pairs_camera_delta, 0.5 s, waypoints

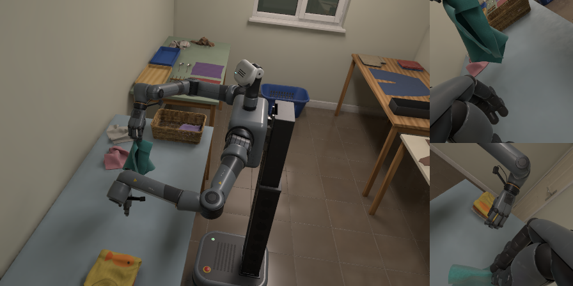R -354 -23 1639, -9 81 58, -19 55 -81, 0, tips 16 40 123, 24 51 125, 6 52 125, -13 47 121. L -379 284 1509, -9 81 58, 15 58 -80, 35, tips 17 -21 123, 26 -73 124, 6 -73 124, -15 -73 121. Base. Camera 2098, 9 -82 -57

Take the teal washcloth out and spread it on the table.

R: position x=+1 y=+0 z=+0 thumb thumb_x=+5 thumb_y=+28 thumb_z=-14 index index_x=-2 index_y=-19 index_z=-9 middle middle_x=+0 middle_y=-10 middle_z=-5 ring ring_x=+0 ring_y=+0 ring_z=+0 | L: position x=+0 y=+0 z=+0 grip=-1 thumb thumb_x=+0 thumb_y=+0 thumb_z=+0 index index_x=+0 index_y=+0 index_z=+0 middle middle_x=+0 middle_y=+0 middle_z=+0 ring ring_x=+0 ring_y=+0 ring_z=+0 | base forward=+0 left=+0 turn_left=+0.0
